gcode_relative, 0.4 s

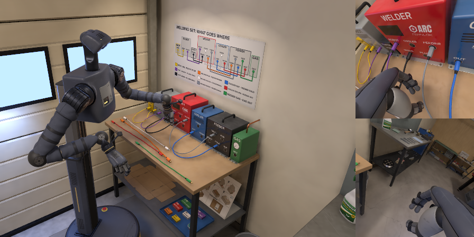R 289 -201 985, 16 10 -98, 86 -50 9, 23, tips 15 28 124, 24 66 126, 6 66 125, -10 41 66, -22 39 60. L 385 486 954, 19 -23 -95, 17 -95 26, 23, tips 15 -28 125, 23 -65 126, 7 -66 126, -10 -40 66, -21 -39 59. Base. Camera 824 -1387 1938, -19 88 -44, 98 22 3

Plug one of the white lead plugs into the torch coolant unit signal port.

T1 G91 G1 X0.0 Y0.0 Z0.0 A0.0 B0.0 C0.0 S23.1
T2 G91 G1 X-10.8 Y-39.5 Z-16.3 A4.9 B-0.8 C-14.7 S22.9
